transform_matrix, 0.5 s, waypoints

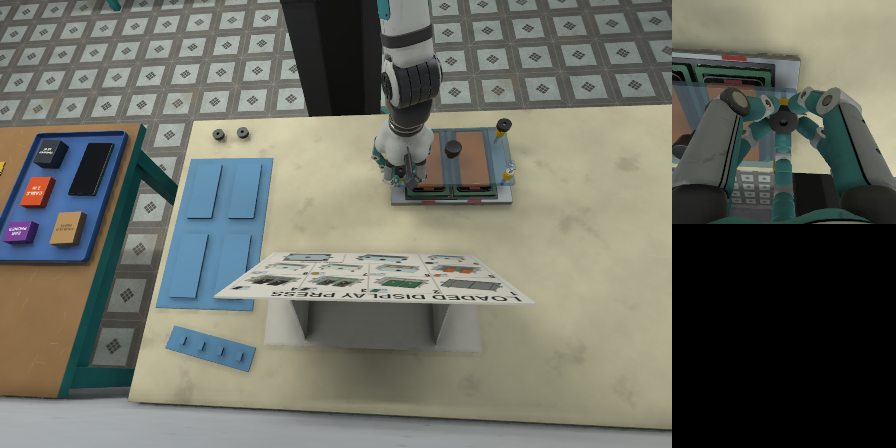R 528 170 82, 0 1 -100, -77 -63 0, 26, tips 0 -21 147, 20 -7 146, 12 17 146, -13 17 147, -21 -7 147. Base. Camera 930 109 739, -39 -10 -92, -3 99 -10
matrix: 0.635 -0.773 -0.004 0.528 -0.773 -0.635 0.008 0.170 -0.009 -0.002 -1.000 0.082; gripper: 0.026; thumb: 0.000 -0.021 0.147; index: 0.020 -0.007 0.146; middle: 0.012 0.017 0.146; ring: -0.013 0.017 0.147; little: -0.021 -0.007 0.147
base: 0.000 0.000 0.000

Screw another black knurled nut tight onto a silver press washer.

matrix: 0.809 -0.587 -0.006 0.528 -0.587 -0.809 0.006 0.170 -0.008 -0.001 -1.000 0.105; gripper: 0.040; thumb: 0.000 -0.029 0.146; index: 0.027 -0.009 0.146; middle: 0.017 0.023 0.146; ring: -0.017 0.023 0.147; little: -0.028 -0.009 0.146
